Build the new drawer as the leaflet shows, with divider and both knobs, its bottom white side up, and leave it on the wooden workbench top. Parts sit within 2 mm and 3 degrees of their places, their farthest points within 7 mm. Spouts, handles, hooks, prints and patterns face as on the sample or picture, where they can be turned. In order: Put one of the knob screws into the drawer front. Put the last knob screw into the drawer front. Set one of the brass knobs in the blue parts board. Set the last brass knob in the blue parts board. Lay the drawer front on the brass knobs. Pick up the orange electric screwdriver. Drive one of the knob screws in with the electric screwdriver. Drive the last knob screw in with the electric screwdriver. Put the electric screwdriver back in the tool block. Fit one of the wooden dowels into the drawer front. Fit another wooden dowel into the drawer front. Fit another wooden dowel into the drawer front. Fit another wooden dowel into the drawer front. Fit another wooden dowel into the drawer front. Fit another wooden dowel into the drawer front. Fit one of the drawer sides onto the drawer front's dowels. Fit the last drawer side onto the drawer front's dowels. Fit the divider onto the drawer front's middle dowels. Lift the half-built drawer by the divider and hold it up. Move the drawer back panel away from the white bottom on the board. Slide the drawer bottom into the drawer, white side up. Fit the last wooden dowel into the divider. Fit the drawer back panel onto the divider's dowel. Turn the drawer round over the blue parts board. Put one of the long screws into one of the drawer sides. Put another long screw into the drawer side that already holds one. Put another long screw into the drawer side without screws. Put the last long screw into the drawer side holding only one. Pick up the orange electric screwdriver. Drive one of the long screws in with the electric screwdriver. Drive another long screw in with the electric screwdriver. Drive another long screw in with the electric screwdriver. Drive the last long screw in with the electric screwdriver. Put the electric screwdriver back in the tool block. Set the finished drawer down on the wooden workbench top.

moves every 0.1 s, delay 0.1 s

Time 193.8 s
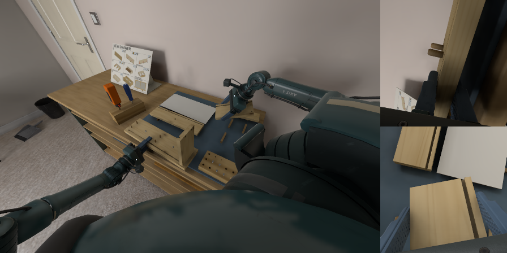C546 R540603377462589525510477597085e609551306 L454626352555499583501600501018e409576252 E460546

R480490495504486488500
R479491496505486489500
R478492496505486490500
R478493496505486491500
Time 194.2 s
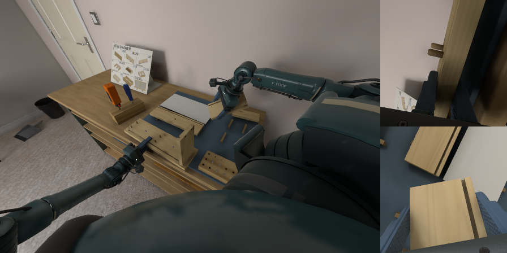C546 R531598375473593524486471595085e605545315 L454626352555499583501600501018e409576252 E460546

R477494497505485492500
R475495498506484493500
R474497498506484493500
R473498498505484494500
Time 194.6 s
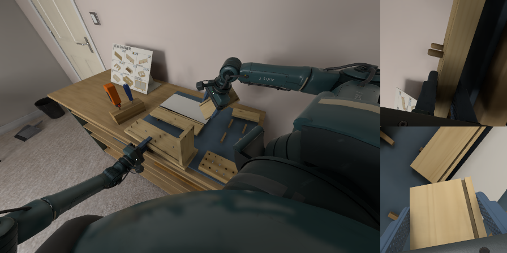C546 R521595374480594526461467586085e598539324 L454626352555499583501600501018e409576252 E460546

R472499498505483495500
R472499499506483496500
R472500500506482497500
R471502500506482498500
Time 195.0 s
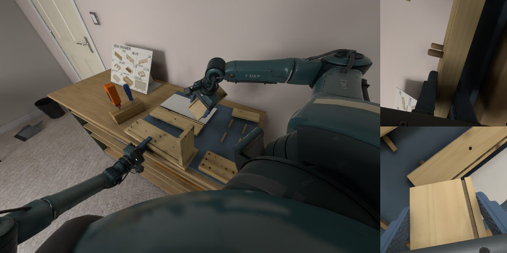C546 R509595373481594529438465571085e590534332 L454626352555499583501600501018e409576252 E460546

R470502500506482498500
R470502499506482497500e477490514
R470502499506483497500e474490514
R470502500507483497500e476490512
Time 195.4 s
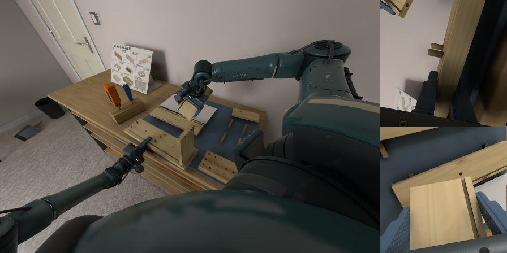C546 R496596373476592531420463548085e581530338 L454626352555499583501600501018e409576252 E460546

R471503500507482497500
R470502500507483498500
R470503500508483498500
R470503500508483497500
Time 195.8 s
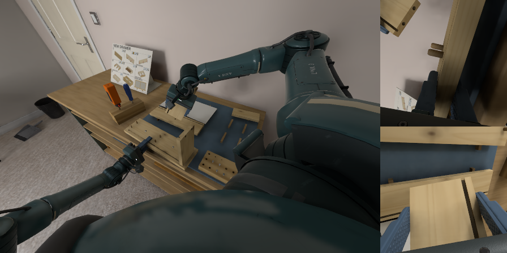C546 R483597373472590534410463522085e570527343 L454625352555499583501600501018e409576252 E460546

R470503500508483497500
R469503501509483498500
R470503501509484498500
R470503500509484498500
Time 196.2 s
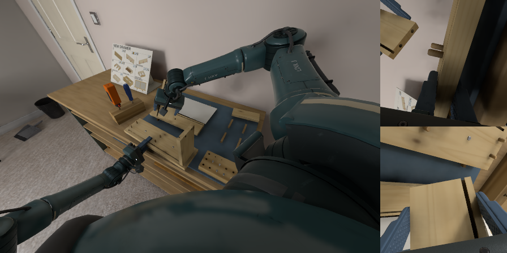C546 R469598374466587537406466493085e559526347 L454625352555499583501600501018e409576252 E460546

R470503500509484498500
R470504501510484498500e474498503
R469504501510484498500e473497502
R469504500510484498500
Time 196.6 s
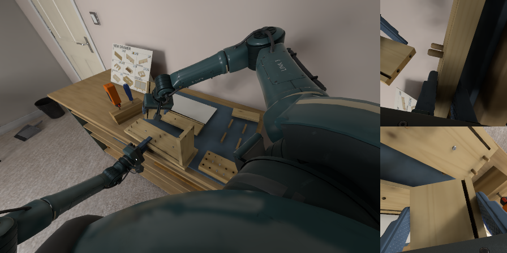C546 R456600374460583540410473466085e547526349 L454626352555499583501600501018e409576252 E460546

R470504500510484498500
R470504501510484498500
R470504501510484498500
R469504500510484498500
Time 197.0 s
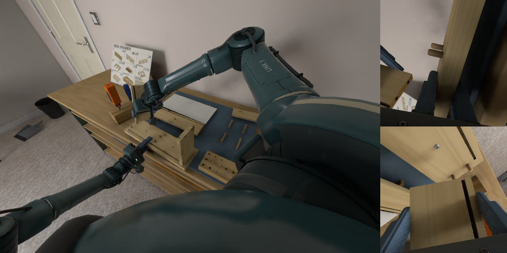C546 R443602374453578541421483442085e536526349 L454626352555499583501600501018e409576252 E460546

R469504499510484498500
R470504500510484499500
R476507500508487499500
R483510500506490499500
